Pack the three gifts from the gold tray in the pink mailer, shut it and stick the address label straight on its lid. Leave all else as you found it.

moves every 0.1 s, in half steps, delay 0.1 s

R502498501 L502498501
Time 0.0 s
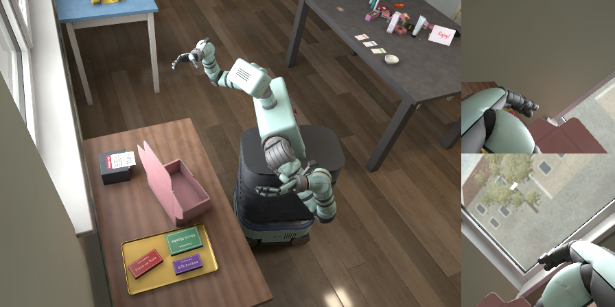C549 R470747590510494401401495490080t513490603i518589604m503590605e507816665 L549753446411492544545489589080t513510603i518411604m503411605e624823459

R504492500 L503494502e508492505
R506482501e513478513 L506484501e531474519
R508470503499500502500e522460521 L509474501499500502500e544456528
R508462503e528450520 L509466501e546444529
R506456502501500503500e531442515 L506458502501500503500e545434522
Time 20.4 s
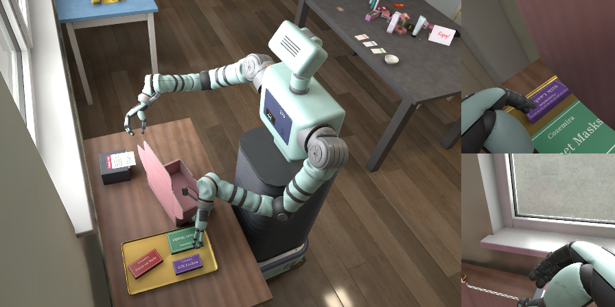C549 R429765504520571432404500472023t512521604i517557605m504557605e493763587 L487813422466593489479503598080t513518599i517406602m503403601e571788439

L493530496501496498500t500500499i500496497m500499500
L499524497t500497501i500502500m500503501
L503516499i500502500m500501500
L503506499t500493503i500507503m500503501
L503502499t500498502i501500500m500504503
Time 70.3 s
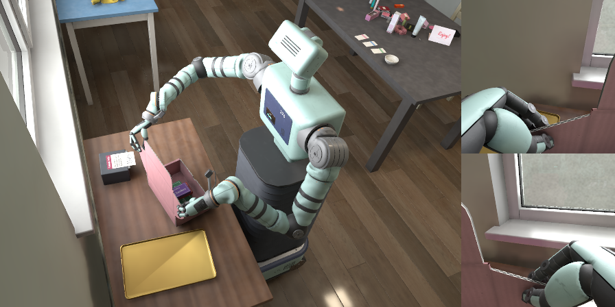C549 R433777493518571432403500476000t513532604i520541605m503545605e487749592 L477777428442570541557500582000t513467604i520458605m504455606e580785420

R518496505500534500500 L511496513500466500500e488510541
R522496505499536502500 L514496516500464500500e488506536
R526498502499536502500t504516494m501494497 L515498519500462500500e484506539
R530498500500536500500 L512498524500462500500t504485495i497508497m500510495e481504544
R534498495500536500500i496490495m500493496 L511498531500464500500e479504557
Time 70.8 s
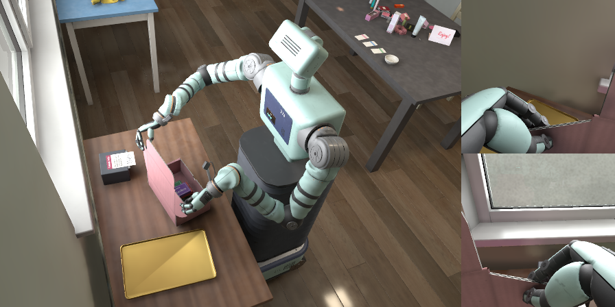C549 R436777495495571430400500507000t512532604i520541605m503547606e493759591 L480777431432571520528500596000t511467604i520459604m504453606e577788431

R539498491500534500500 L508496536502468501500e478504568
R539498486500526500500 L505498539502474501500i498511495m500511494e481502562
R540500485500518500500 L502500539500480500500e482496543
R540502485500510500500 L502502539500490500500t503486494m500508496e485496519
R539506486500504500500i502488495m501497498 L504506536500496500500e491498504
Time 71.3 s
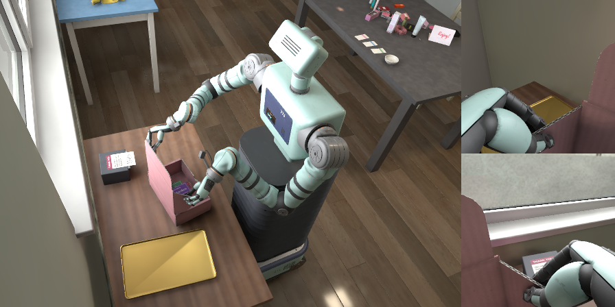C549 R444777494476571433406500534000t512533604i515544606m503544604e499771582 L482777439429570500500500600000t513467604i517456605m504457605e573789445

R539512494 L513512532m500504499e502500496
R541520503t502515494m500499500 L520518531e515504497
R540526510501498498500 L526526527t500484493i501511495
R539532511 L530534525
R535538511t499515494i499484494 L526538523
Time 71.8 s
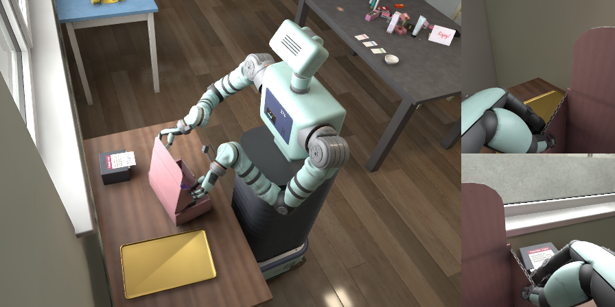C549 R454781495473570434407500537000t515533604i518546606m503543604e506775583 L486781447429570498498501600000t515468604i517455606m504458605e575789446

R531544510 L523540521t498484494
R528548508e521500525 L520544517
R525548504i492483493 L517548516
R520548501 L511548513
R516544499 L509542509
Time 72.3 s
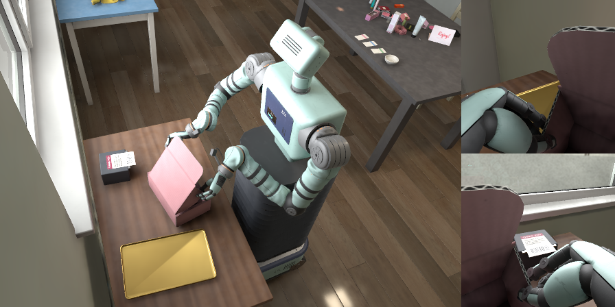C549 R461791500472570434408499538001t517530605i524546607m503542604e514777589 L493791452428570497497501600000t515469605i520454606m504458605e584791446

R510528498 L503526506
R504510497 L496508503
R497488492 L490486497
R491472486e476494490 L488468493i497513495m500502499
R488464485 L484462492
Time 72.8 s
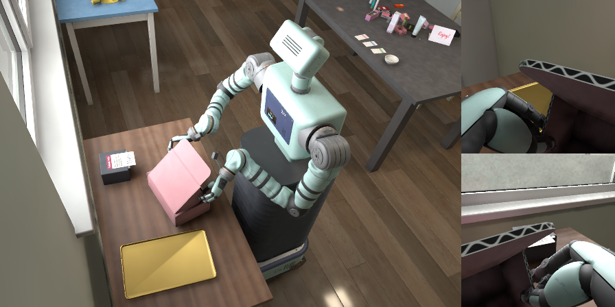C549 R462795500472570434407499538001t514531605i520546607m503542604e516777591 L494795453428570497497501600000t514469605i520454606m504459605e586792446

R487464486t500513495i497487495 L482462491t499487495i498510496m500501499
R491472486t500504499i499496499 L489470492t499496499i500503499m500501500
R497482489t499499500i500501500m500501500 L494480495t500501500i501499500m501500500
R501490494t499498500i500501500m500502500 L498488499t500502500i501499500m500499500
Rt499497500i500501500m500503500 Lt499502500i501498500m500498500
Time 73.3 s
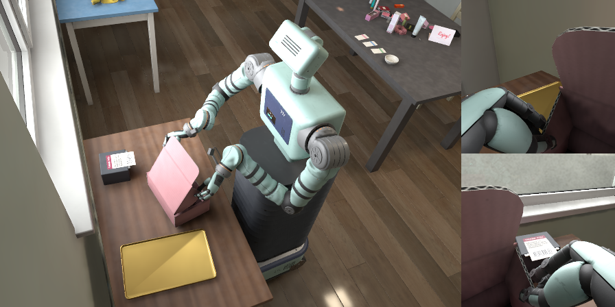C549 R458787498474571434407500537002t516531605i520548607m503542604e511777587 L491787451429571498498500600001t515469605i519453606m504458605e582791448

R506498497t499497500i501503500m500503500 Lt499503500m500497500
Rt499494500i501508500m500506501 L500498500t499506500i500495499m500493500
Rt498494499i500513498m500508501 Li499494498m500491500
Rt498497499i499514497m500507501 Lt499503499i499494498m499492500
Rt498500500i498509497m500505501 Lt499501500i498497499
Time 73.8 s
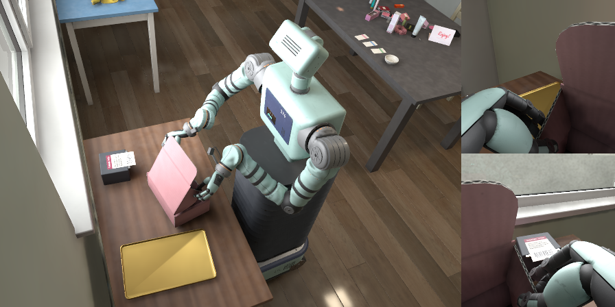C549 R459787498474571434407500537014t514524605i520553608m503549604e511776587 L491787451429570499498500600014t514475605i519447606m504451605e582791448

Ri498499499 Lt499500500i499500501
Ri499494500 Li499502501
R504498497
Ri500497500
hold
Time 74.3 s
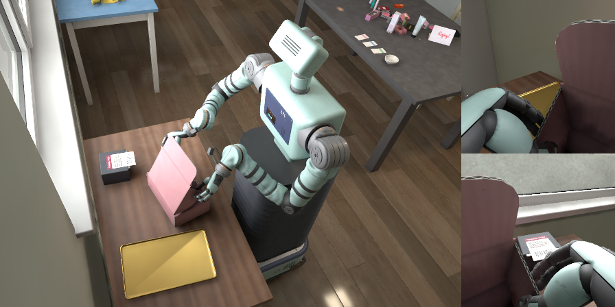C549 R459787497475571434407500536018t513524605i518555605m503554605e511777587 L490787451429571499499500600017t513476605i518445606m503446605e582791448

hold
R504486502505500496500 L507488499504504497500e497500496
R505474507507500490500 L510478498505508494500e496500498
R504460514511498483500e476492485 L514466496507514488500e493498505
R497450519516494479500m500501500e464486479 L517458493508522484500e488496505
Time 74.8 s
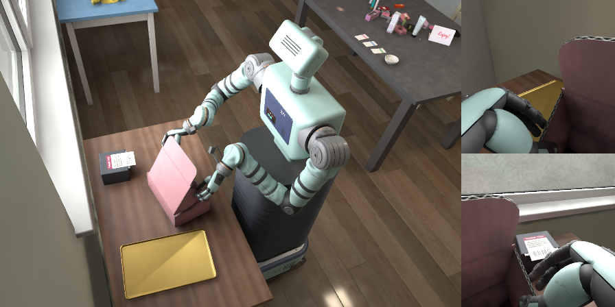C549 R459784499479575437407504536017t513524605i518554605m503554605e510777585 L492784451432573504503497600017t513476605i517446605m503446605e581791448

R484446521518490482500e456478481 L518462487509526482500e486496493
R472444519518486491500e447468488 L516470479509528482500t500501500i500499500m500498500e484496483
R460440511518484505500e448460495 L509478471507530488500e490498472
R456434502514482516500t500499500i500501500e451456499 L502490465506532492500t500502500i500498500m500498500e499498459
R462428491513480523500 L494506463508532497500t500502500i500498500m500498500e508494425
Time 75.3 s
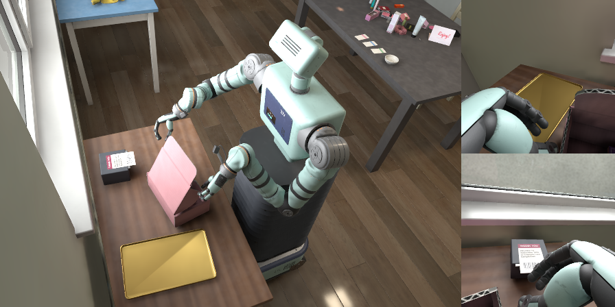C549 R452769503491585448404505526018t513524605i518554605m503555605e498769582 L495777446447581526528488595019t513477605i517445605m503444605e578790445

R472428481512480524500m500501500 L486518466508534502500t500502500i500498500e516486391
R488432467511480526500 L480524465510534503500t500502500i500498500m500498500e520480389
R508438455513480527500i500501500 L477528466510534503500t500502500i500498500m500498500e522476406
R531450449513480527500 L476528467510534503500t500503500i500498500m500498500e521474421
R550462443511480526500t500499500m500501500 L476528469509534505500t500502500i500498500m500498500e516472434
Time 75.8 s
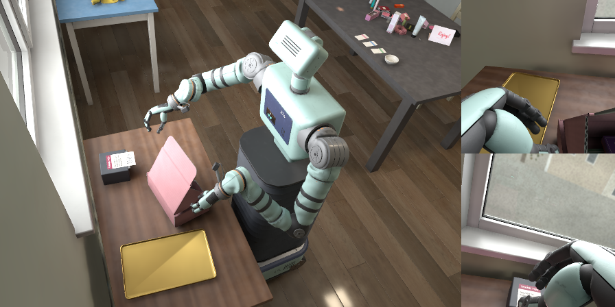C549 R448751495479587456402480506020t512523605i518556605m503556605e486759577 L490783438459578548557481580025t513479605i518442605m503442605e582786420

R562476442511478526500 L475530471509532505500t500503500i500497500m500498500
R568486443511478526500 L474530473510532503500t500502500i500498500
R572492445511480526500 L474532473510534503500t500503500i500498500m500497500
R575496447512480524500t500499500i500501500m500501500e497504446 L474532473509534505500
R577500448512480524500e497502446 L473530474509532505500t500503500i500497500m500497500
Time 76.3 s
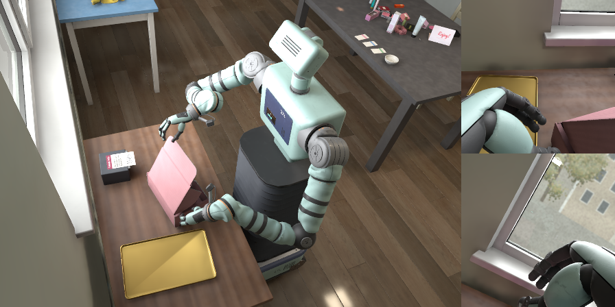C549 R465747480465585461412456484021t512522605i518556605m503557605e483760563 L483792430476572565580477555032t513483605i518439606m503438605e584779406

R576502450512480524500e499502445 L471530478510532503500t500502500i500498500
R575504451512480524500e503502443 L471526491507534504500t500503500i500497500m500498500
R574506453512480524500e505500444 L469520507507532504500
R569506459510482523500e505498448 L471516521507530504500i500498500m500498500
R558506467509486518500e505496455 L474510527507530504500
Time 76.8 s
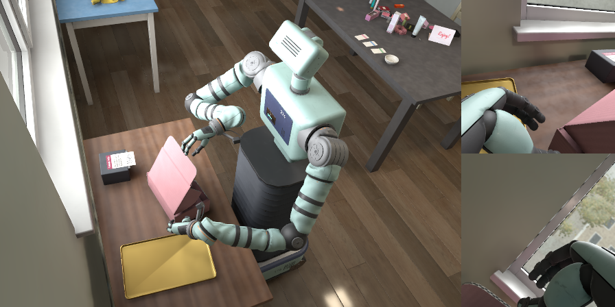C549 R485749466451579464429440463023t512522605i518557605m503557605e483761547 L475799428496565576594476526038t512486605i518435606m503435605e574774403

R538504479505490512500 L481506524505522503500
R521500491503494506500 L489502517502512501500
L495498509500506500500
L500496504
hold
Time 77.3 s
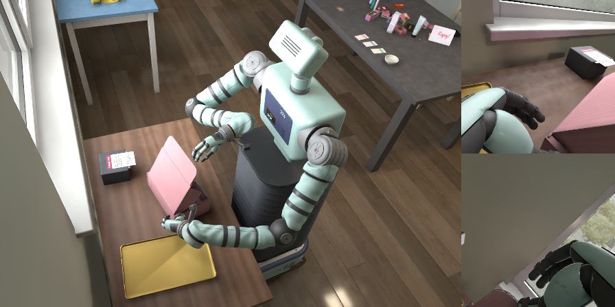C549 R492750461447577463437436456023t512522605i518557605m503557605e485761539 L472801433507562578597477510040t512487605i518434606m503434605e565772405

hold
hold
hold
R501496503
R500496504 L501498503
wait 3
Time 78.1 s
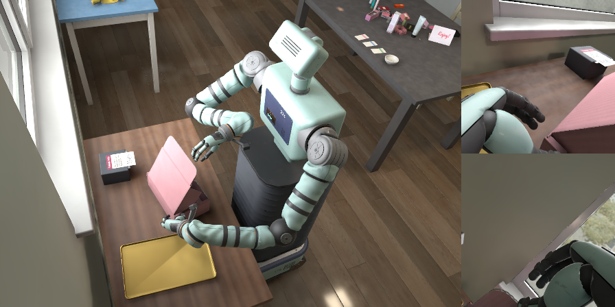C549 R491749462447577463437436456023t512522605i518557605m503557605e484761540 L472801433507562578597477511040t512487605i518434606m503434605e565772405

R498506499498502504500m500499500 L500498509
R496516495495502506500 L498502517500502500500
R492526494494502508500 L500506522
R489532492494502508500 L502508526
R489528492497500505500i500499500e485482508 L505510521
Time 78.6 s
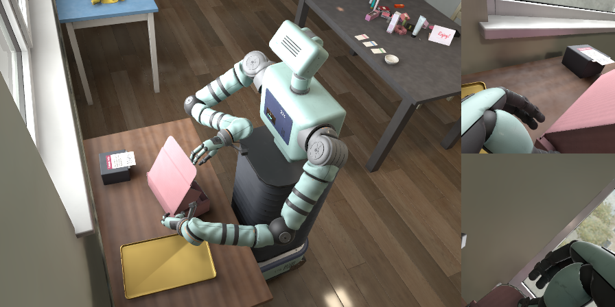C549 R490754460443573462440431459022t512522605i518557605m503557605e483759541 L471802436507562578597477510040t512487605i518434606m503434605e564773407

R490520493t500504500i500498500m500497500e486482506 L507510513
R496512495t500506500i500496500m500495500 L505508507
R500504500t500506500i500496500m500495500
Rt500506500i500495500m500495500
Rt500506500i500495500m500495500 L501500503
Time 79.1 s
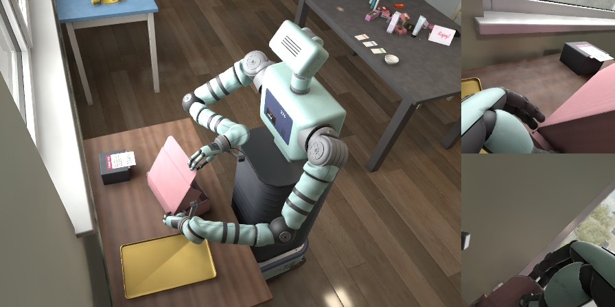C549 R488759458442572461441430460013t512527605i518553605m503552605e481757543 L472804438507562578597477510040t513487605i518434606m503434605e565774408

Rt500506500i500495500m500495500
Rt500506500i500495500m500495500
Rt500506500i500495500m500500499
Rt500503500i500495500 Lt498499500
Rt501508497i499496498m501496498
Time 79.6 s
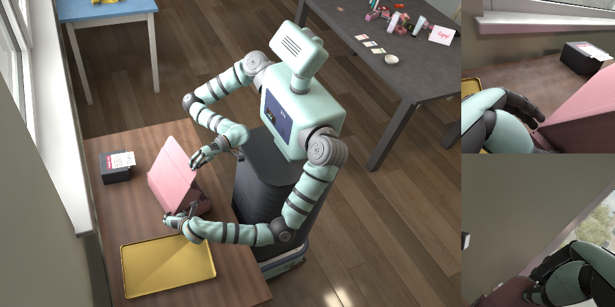C549 R488759459442572461441430460001t512534606i518547606m503548605e481757543 L472805438507562578597477509041t514488605i518434606m503434605e565774408

Rt502519491i499488494m501492497
Rt504529484i498481490m501488496 Lt497499499
Rt505531482i498480489m500488495
R502496501497500501500 Lt497498499
R505498503495500504500
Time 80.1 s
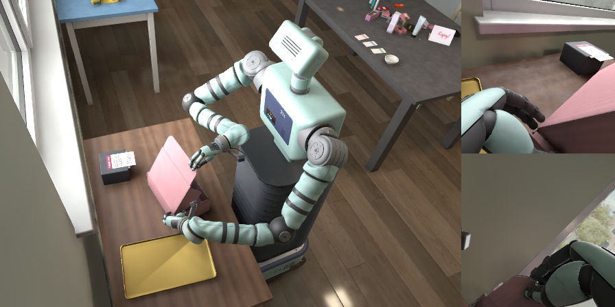C549 R488759458442572461441430460000t512536604i518546605m503546605e481757543 L472805439508562578597476509041t514488604i518434606m503434605e565774408

R508502506493500510500m502489494
R512508511488500519500
R516512513484500526500 Lt497497500
R518516514481500528500e503504504 Lt496497500
R518520514480500530500e504508500
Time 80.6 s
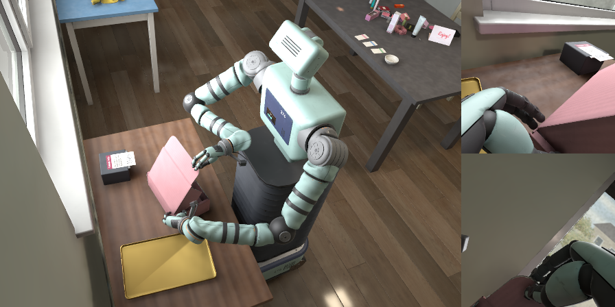C549 R490761460432557454453418468000t512537604i518546605m502546605e482758544 L472805439507562578597476510041t513488604i518434606m503434605e565774408

R518524514480500530500e509514500 Lt496497500
R516526513481500528500t505528484m502487493e513518500
R514532512482500526500e518520500
R511536508483500525500e519522499
R506540505484500521500 Lt496498500
